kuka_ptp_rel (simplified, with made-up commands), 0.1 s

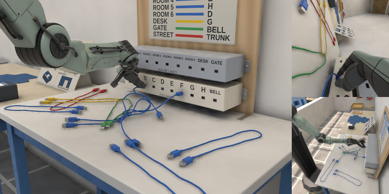R joints -27 31 55 43 -32 -100, 742 414 79, 70 13 -70, 0 98 17, 3, tips 16 37 149, 22 64 151, 8 54 76, -14 51 68. Torso joints 757. Base. Camera 96 -609 366, 53 80 -27, 83 -56 -2

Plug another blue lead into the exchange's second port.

PTP_REL {A1 -0.08, A2 -0.83, A3 1.49, A4 -0.76, A5 -0.45, A6 0.91}
GRIP(0.0)
SET_thumb({thumb_x 0.0, thumb_y -3.4, thumb_z 0.2})
SET_index({index_x -0.1, index_y 3.3, index_z 1.1})
